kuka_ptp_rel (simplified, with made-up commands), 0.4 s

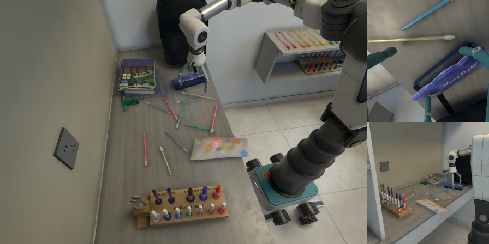R joints 64 86 -72 104 -103 84 -96, 402 -490 50, -5 -16 -99, 45 -89 12, 140, tips 0 -76 199, 66 38 199, -66 38 199. Torso joints 308. Base. Camera 622 250 697, -12 -60 -79, -97 23 -3

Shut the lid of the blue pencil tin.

PTP_REL {A1 -0.59, A2 -2.27, A3 -0.33, A4 -3.95, A5 2.71, A6 1.35, A7 -2.53}
